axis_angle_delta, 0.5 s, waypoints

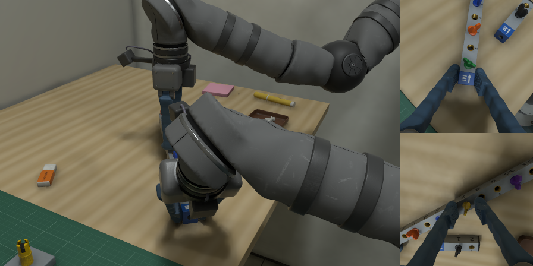R 632 -176 846, 0 0 -100, -31 -95 0, 29. L 624 24 820, 2 -58 -81, -100 -4 0, 24. Camera 686 507 1207, -14 -88 -46, -99 15 1

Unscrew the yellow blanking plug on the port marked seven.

right position: 0.0 0.0 0.0; rotation: 0.22 -0.30 -0.93 0.2; gripper: 0.0
left position: 0.0 0.0 0.0; rotation: -0.81 -0.16 -0.57 0.2; gripper: 0.0
